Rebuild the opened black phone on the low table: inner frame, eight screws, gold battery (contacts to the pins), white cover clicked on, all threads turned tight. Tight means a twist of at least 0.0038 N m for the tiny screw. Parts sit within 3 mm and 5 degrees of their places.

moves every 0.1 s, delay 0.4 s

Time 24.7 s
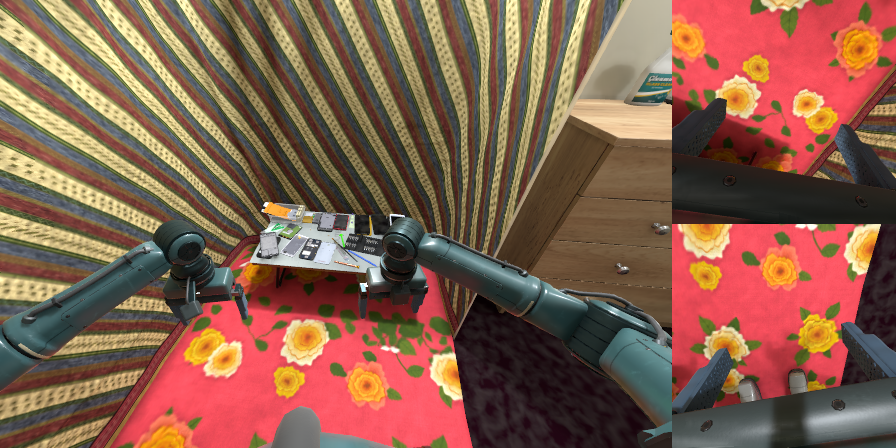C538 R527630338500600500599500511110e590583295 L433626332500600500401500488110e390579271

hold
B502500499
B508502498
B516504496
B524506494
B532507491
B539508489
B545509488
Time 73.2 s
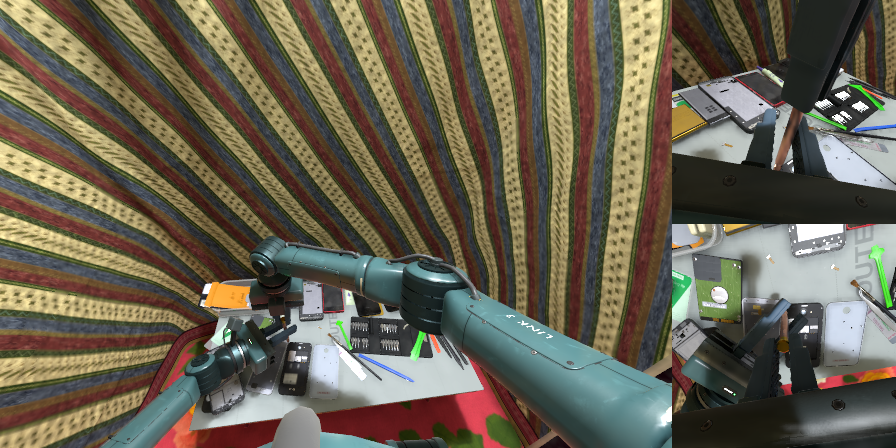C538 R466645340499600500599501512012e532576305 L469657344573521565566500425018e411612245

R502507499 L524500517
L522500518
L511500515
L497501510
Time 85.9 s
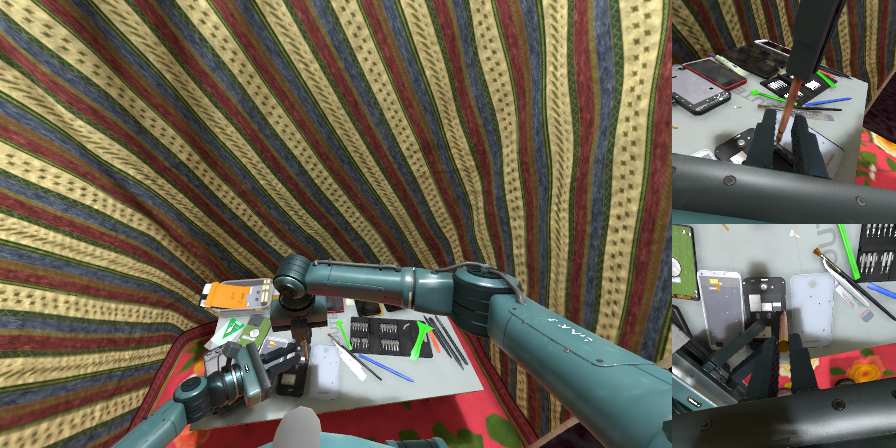C538 R479646327500600501599500511012e552581307 L476657327583521551552500415017e406612237

R501506499 L524500513
L523500513
L512501513
L498501511
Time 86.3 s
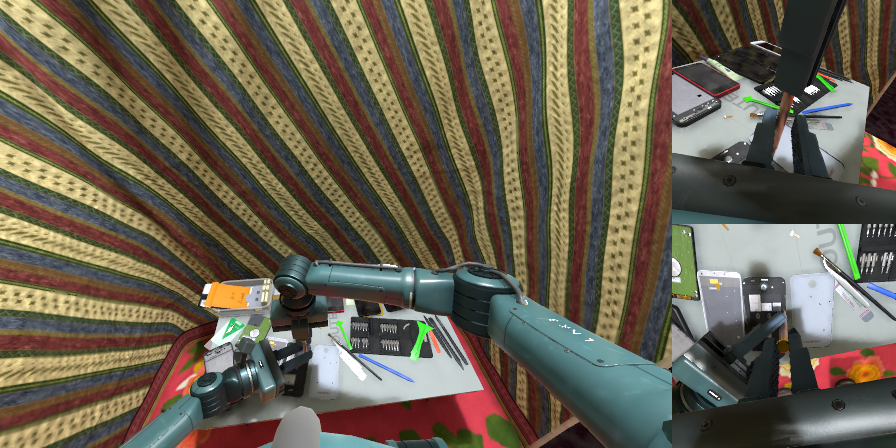C538 R480646327500600501599500511012e552581307 L483657329583521551553500415017e409613240

L485500501
L478500491
L474500487
L475500486
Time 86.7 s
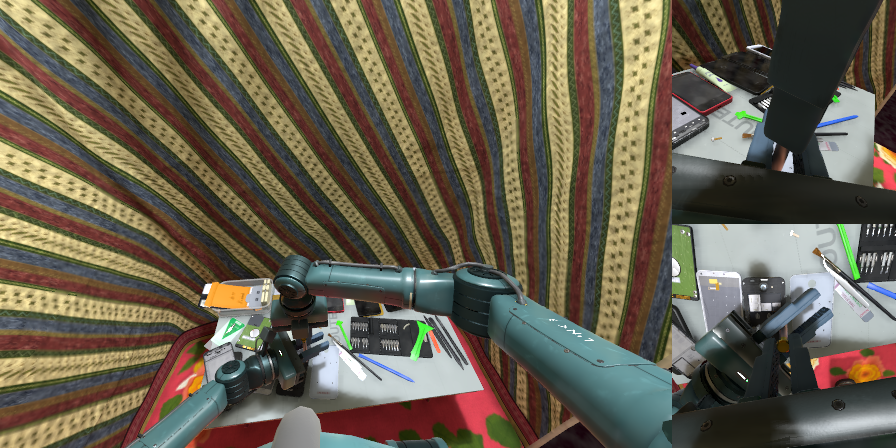C538 R480646327500600501599500511012e552581307 L492657335583521551552500415017e415614246

L487500487
R502506498 L501500489
L514500498
L521501509e511502513
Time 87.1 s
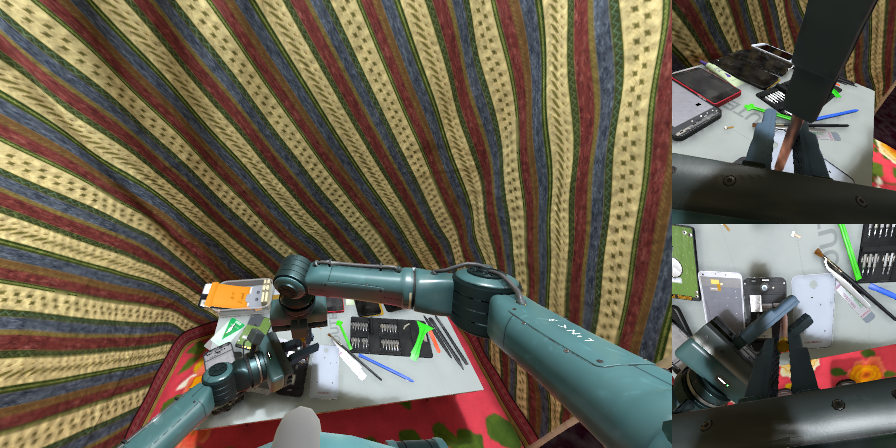C538 R479646327499600501599500511012e552581307 L484657332583521551552500415018e411613243

L526500513e515503518
L524500513e516503517
L513500513e512501514
L499500511e504499510
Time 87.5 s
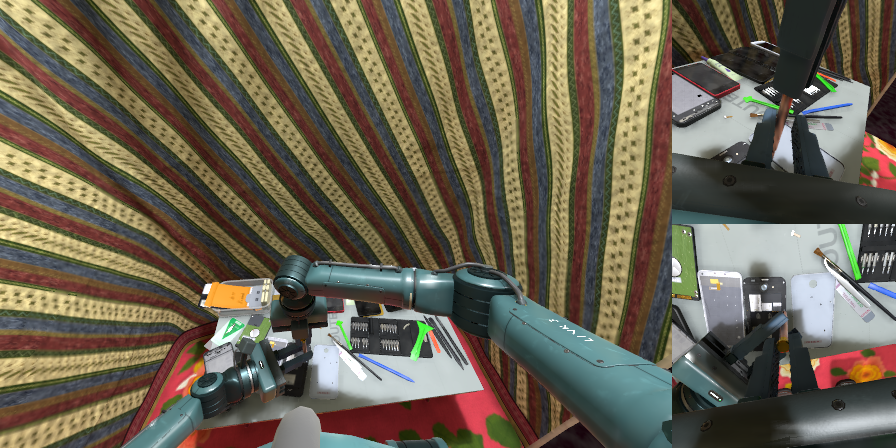C538 R479646327499600501599500511012e552581307 L483657329583521552553500415018e409613239

L485501502e493498500
L478501491
L473501487
L475500487
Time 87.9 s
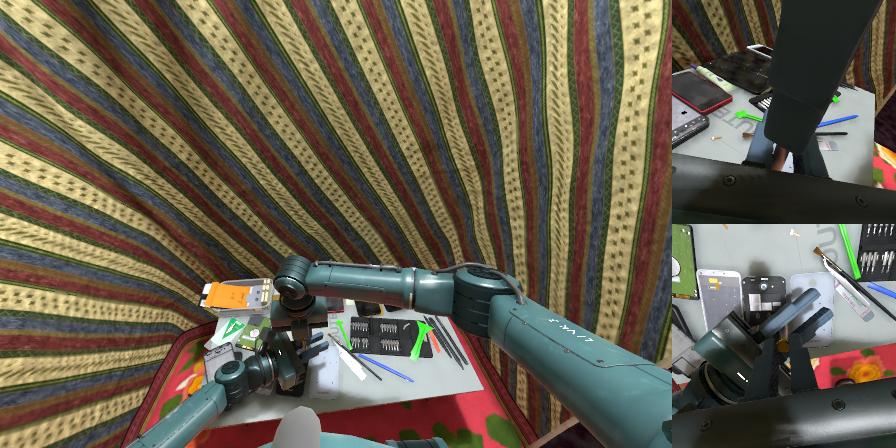C538 R480646327500600500599500511012e552581306 L492657335583521551552500415017e415614246

L487500487
L500500489
R502506499 L513500498
L521501509
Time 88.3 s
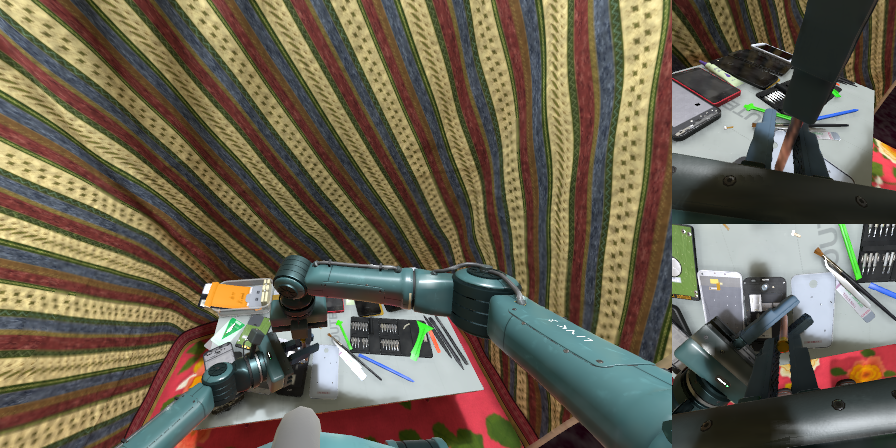C538 R479646327499600501599500511012e552581307 L484657332583521551552500415018e410613243

L526500514
L525500514
L513500513
L499500511
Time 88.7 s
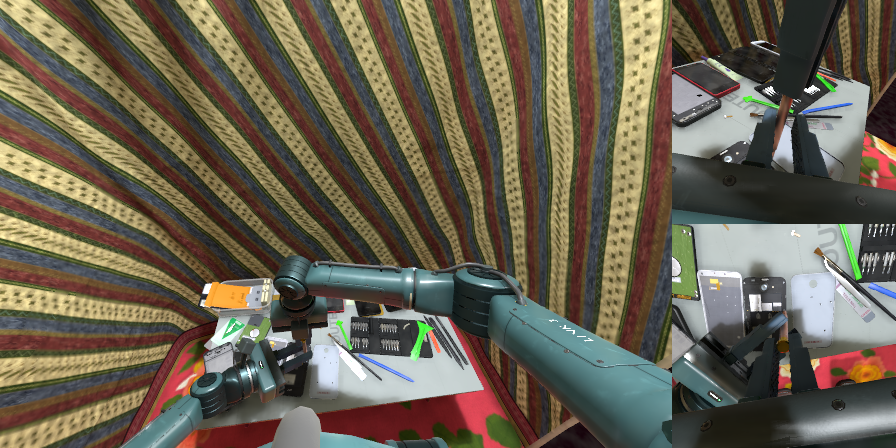C538 R479646327499600501599500511012e552581307 L483657329583521552553500415018e409613240

L485501501
L478500491
L473501487
R503506499499500499500 L473501485e481495485
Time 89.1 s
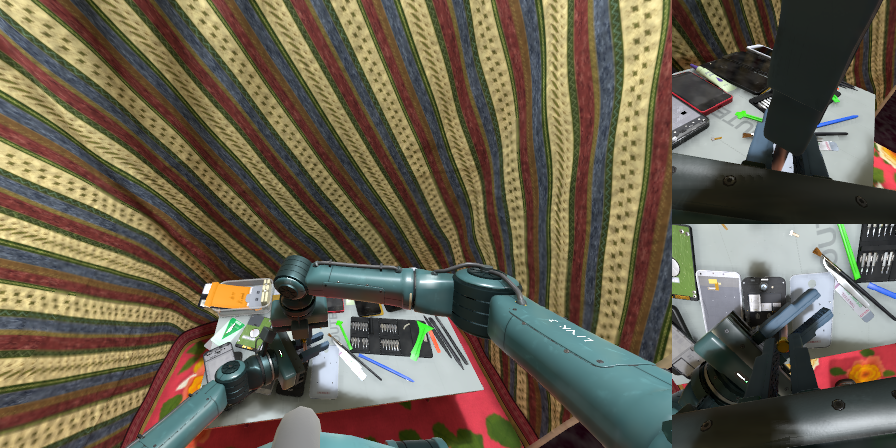C538 R480646327500600501599500511012e552581307 L492657335583521551552500415017e415614246

L474501485
L476501485
L478500488
L480500491
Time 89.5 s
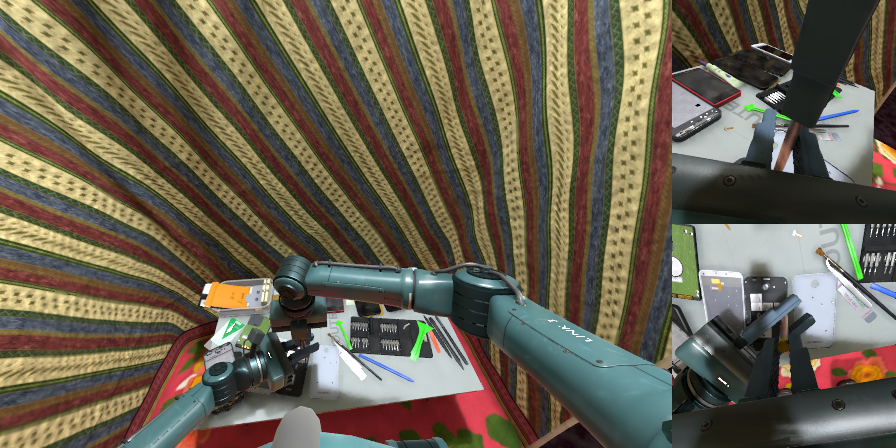C538 R479646327499600501599501511012e552581306 L484657333583521551552500415018e411613243

L488500496
L496500499
hold
hold
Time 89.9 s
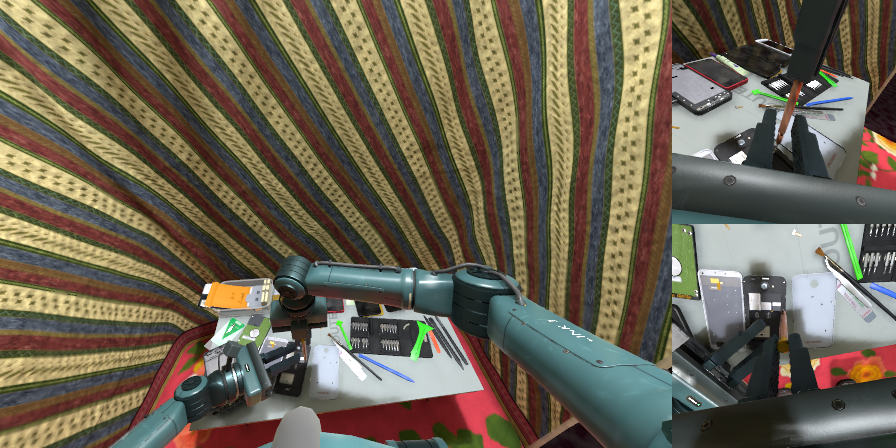C538 R479646327499600500599501512012e552581306 L474657326583521551553500415017e404611236

R501501499 L500501500
R500497499
R500494500e500494503
R499492500
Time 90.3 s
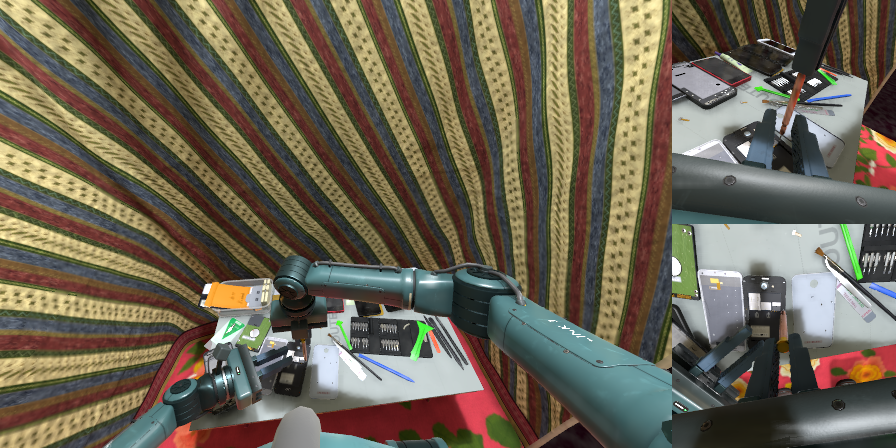C538 R479646327499600500599501512012e552581306 L471657325583521551552500415017e402610235

R500493500
R503495500
R513498501
R523501502
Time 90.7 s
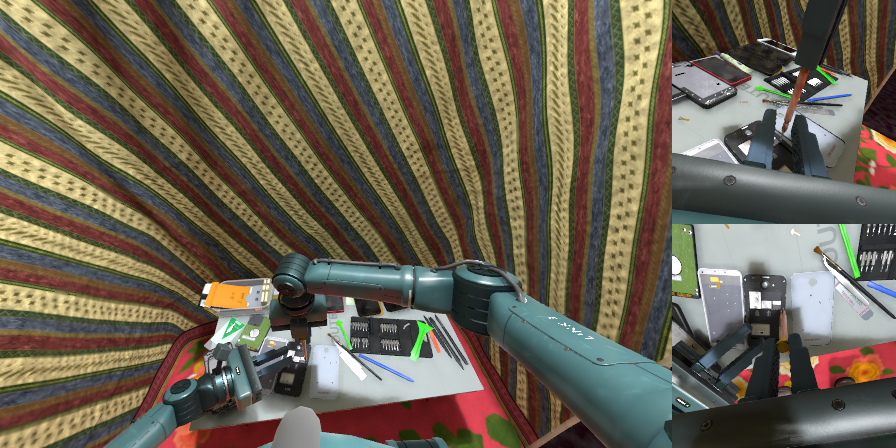C538 R479644327500600500599500512012e552580307 L471657325583521551552500415017e403610235

R529504503
R530506503
R522508501
R512508500
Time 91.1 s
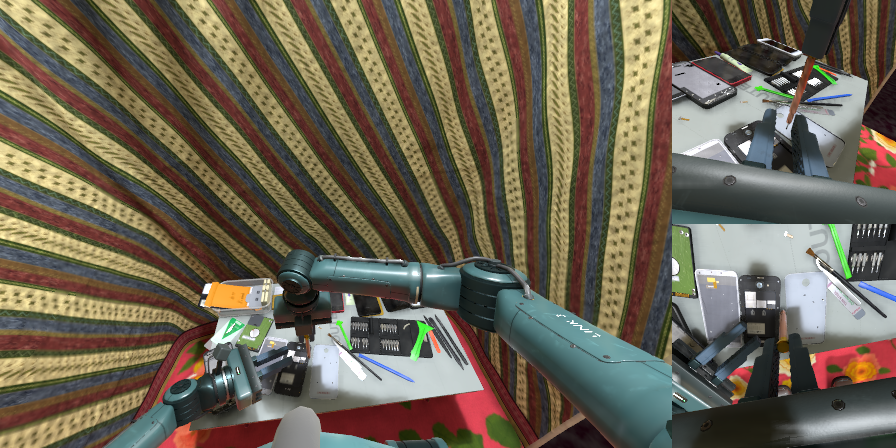C538 R483643327500600500599500512012e554579308 L471657325583521551552500415017e403610235

R504505500
hold
hold
hold
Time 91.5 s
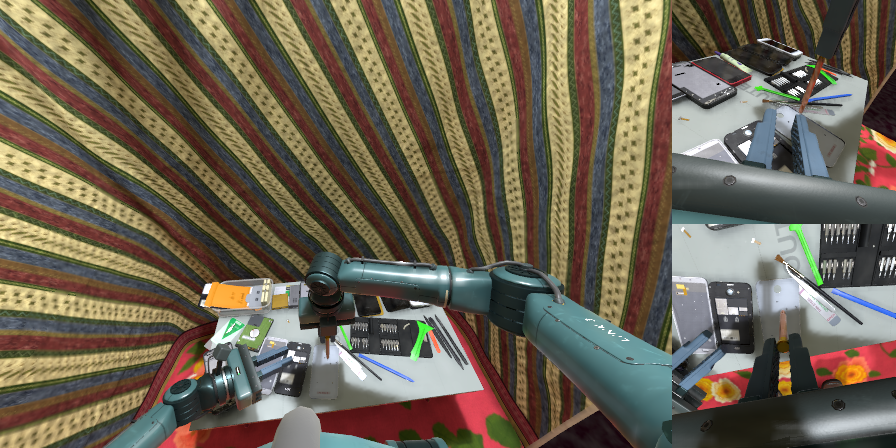C538 R494646328500600500599500512012e565580306 L471657325583521551552500415017e403610235

R501501498499500499500 L490500501500499500500
R502502497 L481501502500497500500
R501503497 L477502502500496500500
R500503499 L477501502500496500500
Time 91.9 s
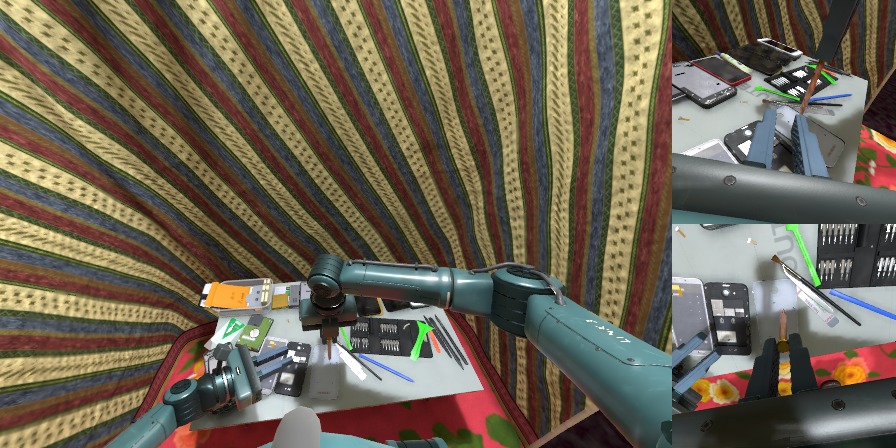C538 R494646328500600500599500511012e566581306 L471657325583521551552500415017e403610235

L478501502500496500500
R499501501 L479501502500496500500
R499500502 L487501500
hold
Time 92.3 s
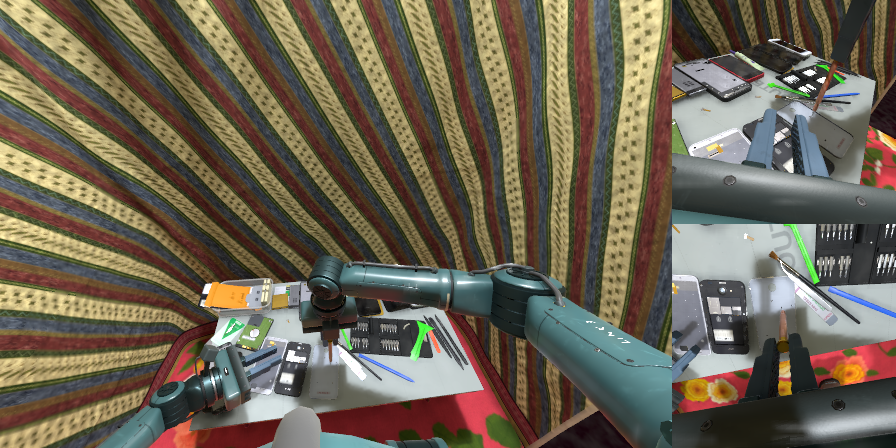C538 R495647327501600499599499511012e566581306 L463658326581521555556500417017e401609233

R500498502
R500497501 L500500501
R499494500
R497492500
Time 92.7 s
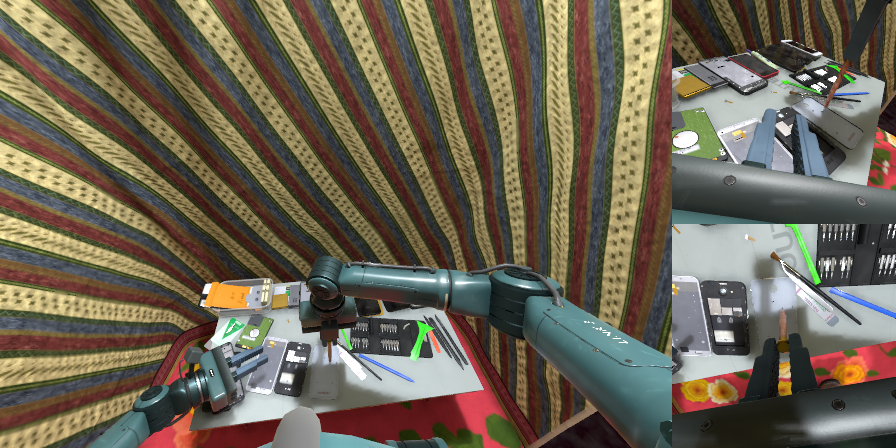C538 R494648327501600499599499511012e565581306 L456658326579521558559500420017e399609231

R487492501
R476495502e477496505
R467497502e468496504
R462498502e462498501
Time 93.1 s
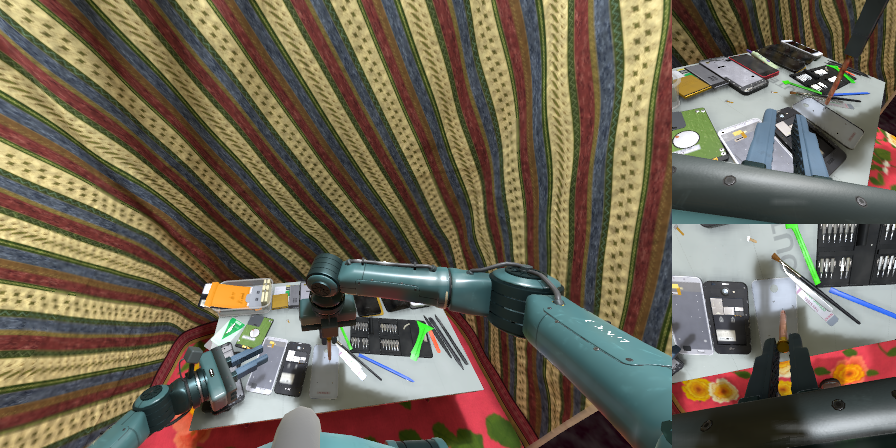C538 R494646328501600499599499512012e565581306 L456658327579521558560500420017e399609231

R460498502e460498499
R461499503e460497497
R466500502
R472501501
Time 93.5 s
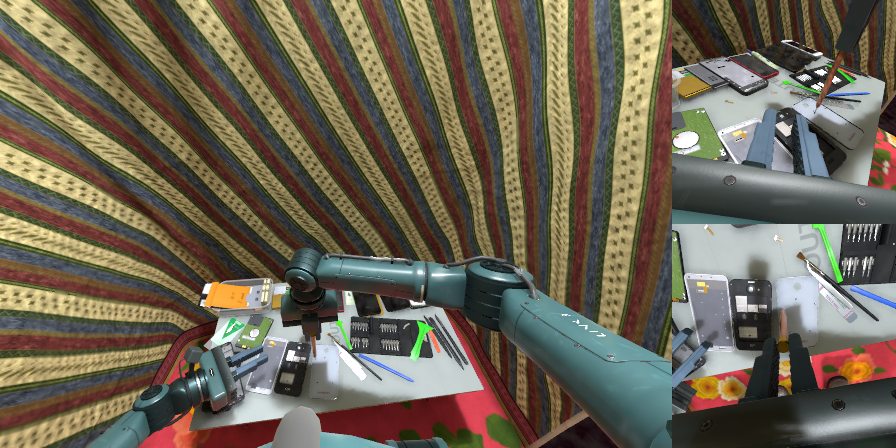C538 R483644328501600499599499511012e556579308 L456658327579521558560500420017e399609231

R484503501
R495504501
R500503500
hold
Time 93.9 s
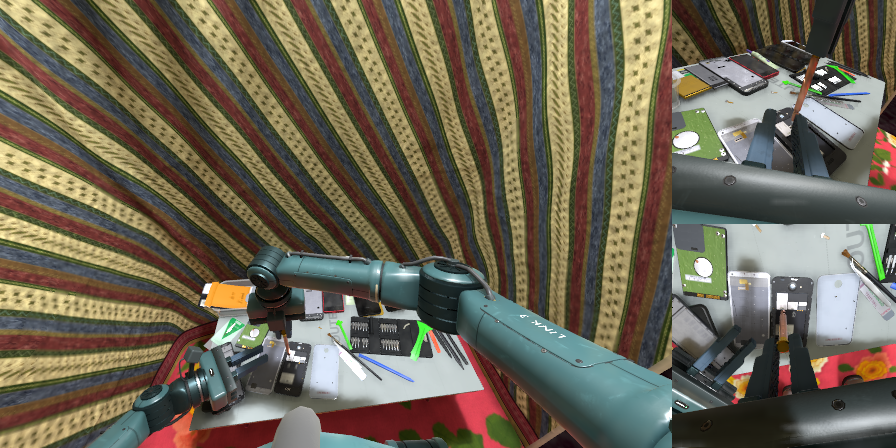C538 R467643329501600499599499512012e539578306 L456658327579521558560500420017e399609231

hold
hold
R501501500
R502502499
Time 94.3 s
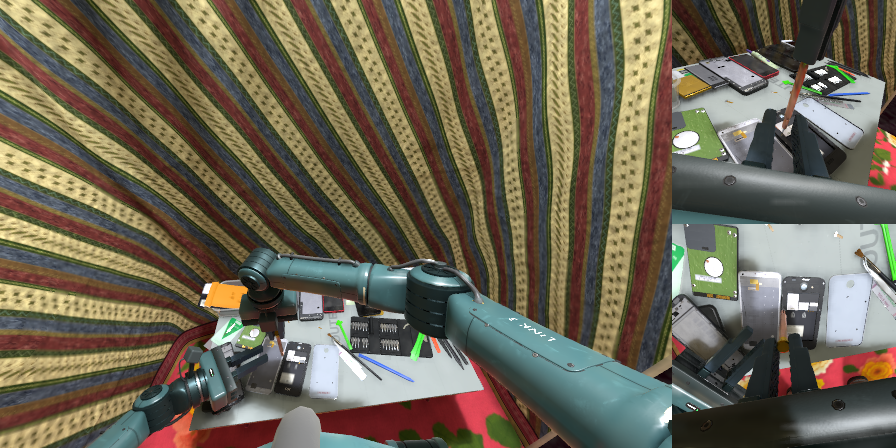C538 R464644330501600499599499512012e534578305 L456658327579521558560500420017e399609231

R501503499
hold
R500502500
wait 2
R500503499 L509499502
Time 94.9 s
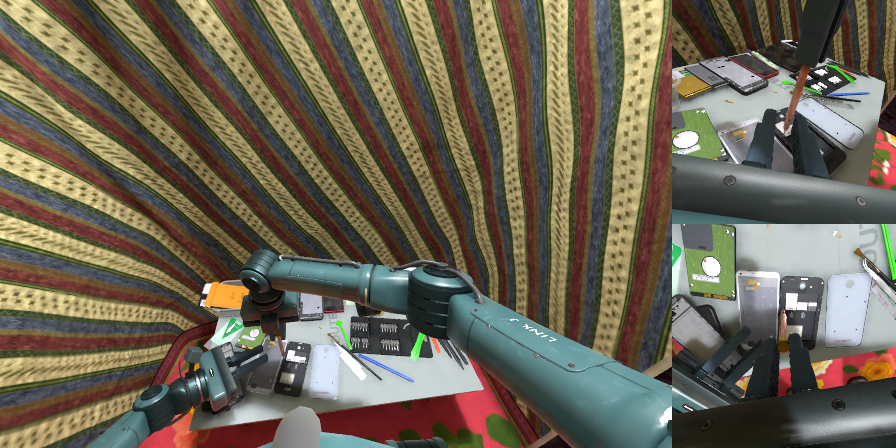C538 R465645329501600499599499511012e535579305 L456658327579521558560500420017e399609231

R501505499 L518498504
R501506499 L520498506e505502507
R502507499 L517499507e505502509
R502507499499500500500 L514500506e505503507
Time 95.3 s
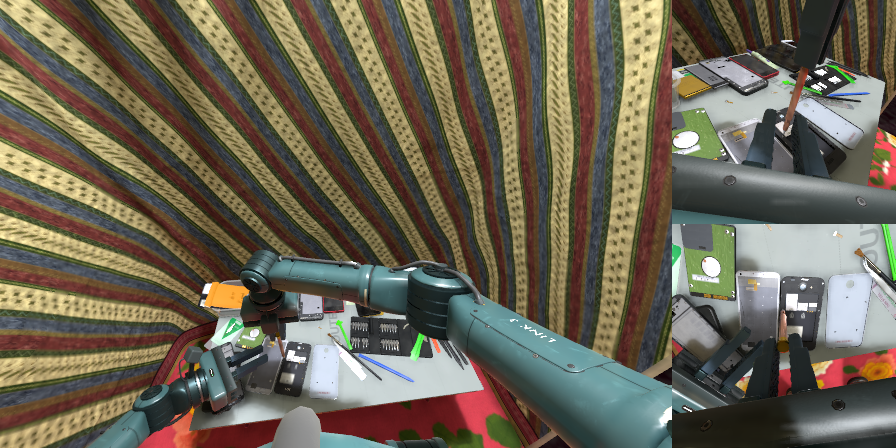C538 R465645329501600499599499512012e535579305 L456658327579521558560500420017e399609231

L513500505e506503506
L517501508e509504509
L522500513e512504514
L524500515e514505517
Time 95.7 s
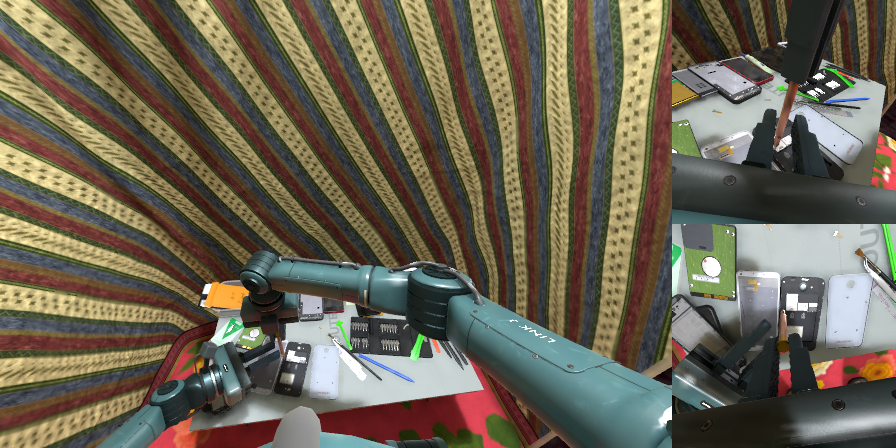C538 R465646329501600499599499512012e535579305 L463657329579521558560500420017e402610234

L523500515e514504516
L511500513e509502514
L498500510e502499509
L485501500e494497498
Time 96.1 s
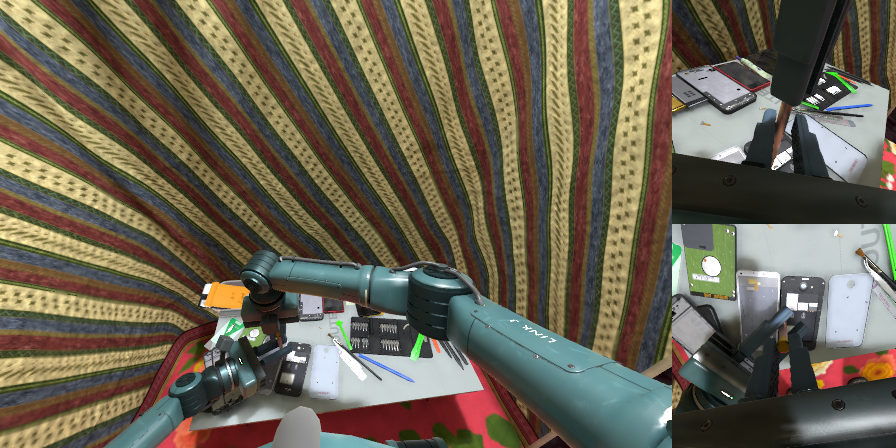C538 R465646329500600499599500512012e535579305 L470657333578521559560500420018e406611238

L479501489e487496488
L475501484
L477500484
L488500485
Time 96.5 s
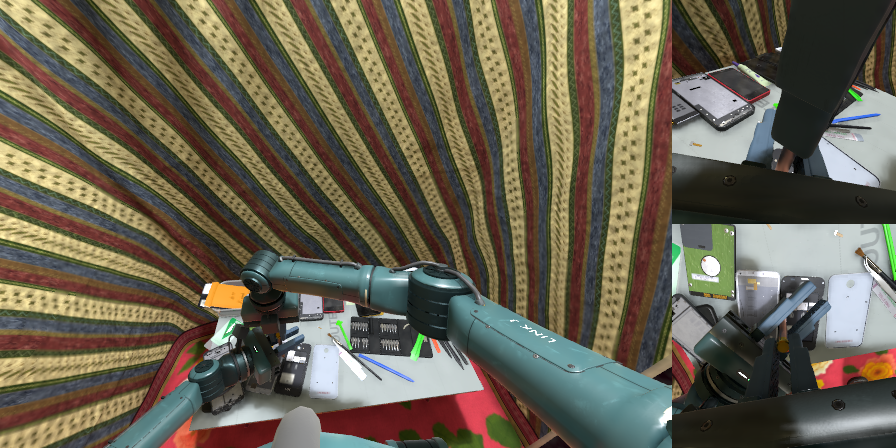C538 R465646329501600499599500512012e535579305 L475657339579521558560500420017e410612244

L502500489
L515500500
R502507499500500500500 L521500511
L525500515
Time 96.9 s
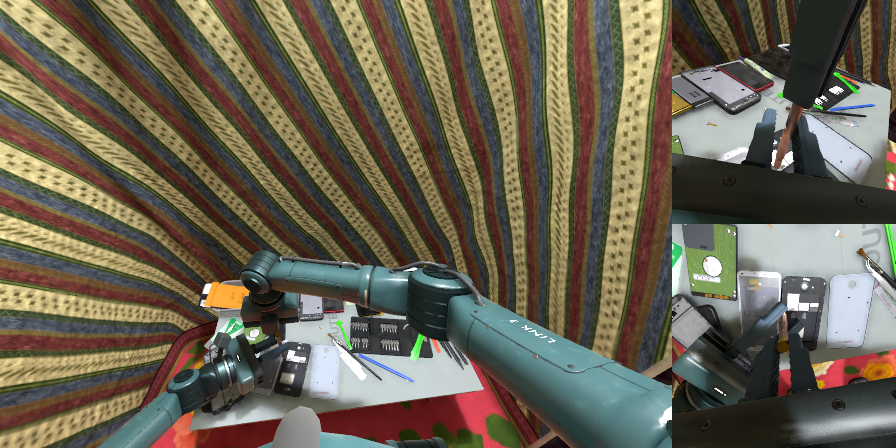C538 R464646330500600499599500512012e535579305 L466657333579521558560500420017e404610238

L524500516
L513500514
L498500510
L486501500
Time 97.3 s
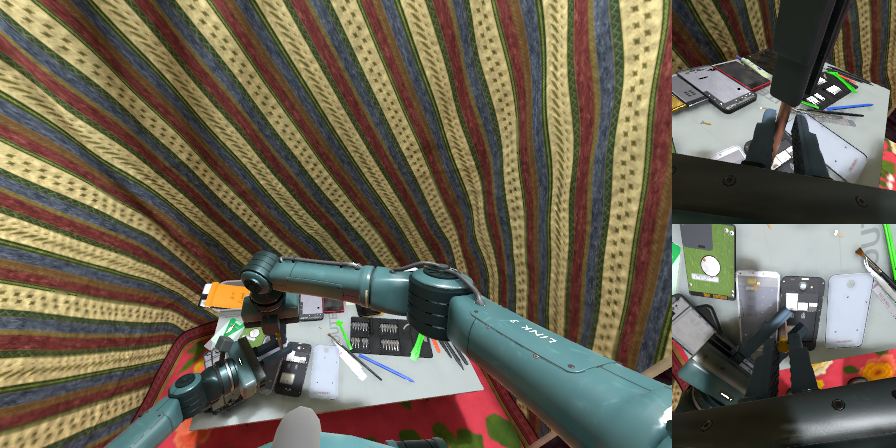C538 R465646329500600499599500512012e535579305 L470657333578521559560500420018e405611238

L480501489
L475501485
L477500484
R502506498 L489500486
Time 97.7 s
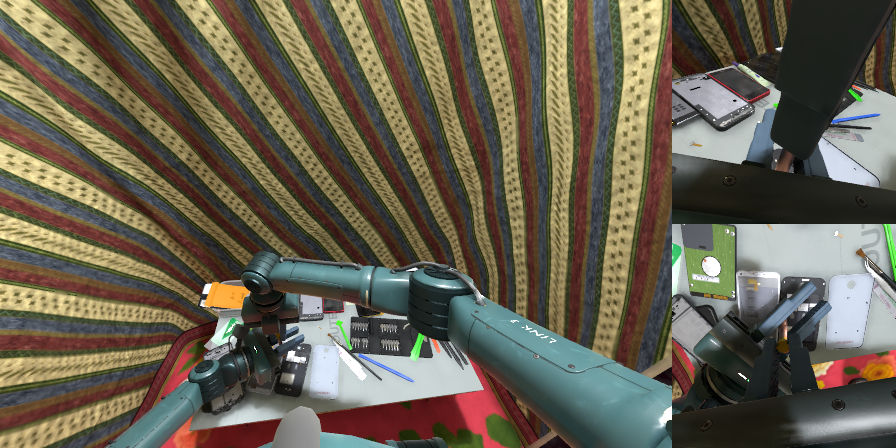C538 R465646329500600499599500512012e535579305 L475657339579521558560500420017e410612244

L503500489
L515500499
L521500511e509503514
L526500515e513503519
